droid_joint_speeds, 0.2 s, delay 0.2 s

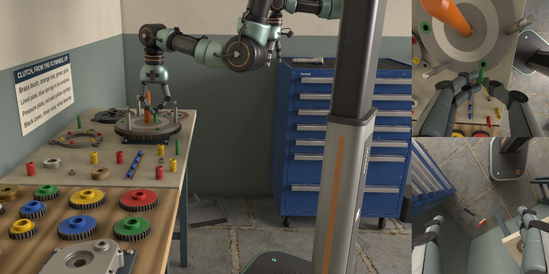R joints -23 51 133 46 -96 -58, 301 -338 227, 0 0 -100, 0 100 0, 126, tips 0 -75 146, 12 74 147, -12 74 147. L joints 5 4 97 4 -100 31, 449 262 130, 3 1 -100, -86 -51 -3, 2, tips 0 11 145, 12 -11 147, -12 -5 145. Torso joints 917. Base. Camera -346 1207 455, 50 -80 -32, -84 -54 1

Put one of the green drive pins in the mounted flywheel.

[0.00, 0.01, 0.00, 0.00, 0.00, 0.00, 0.00, 0.000, 0.000, 0.000, 0.000, 0.000, 0.000, 0.000, 0.000, 0.000, -0.13, -0.10, -0.02, -0.09, 0.30, -0.01, 1.00, 0.000, 0.000, 0.000, 0.000, 0.000, 0.000, 0.000, 0.000, 0.000, 0.000, 0.000, 0.000, 0.00]
